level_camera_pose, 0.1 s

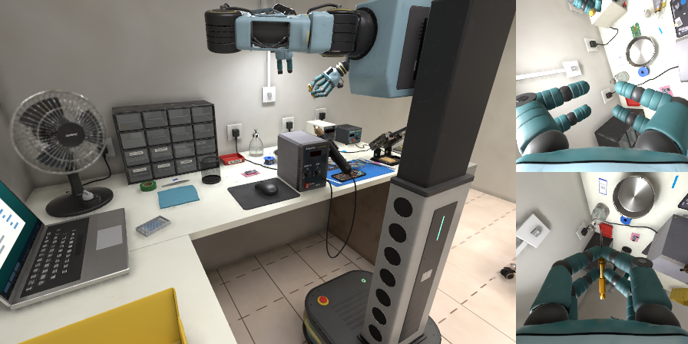R 261 138 1280, -75 66 6, 34 45 -83, 0, tips 19 -6 129, 19 5 129, -19 10 130, -19 -10 131. L 105 27 1138, 9 72 69, 2 69 -72, 28, tips 19 22 109, 19 -22 109, -19 -22 109, -19 22 109. Base. Camera 1214, -1 39 92, 100 2 0
R565535570425566506534545417000t500500500i500500500m500500500r500500500 L526507534509572569502569428028t500500500i500500500m500500500r500500500 B500500500

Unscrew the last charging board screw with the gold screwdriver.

R560525568411547499532560426000t500509495i500486492m500482491r500518491 L541507545505570571520569430028
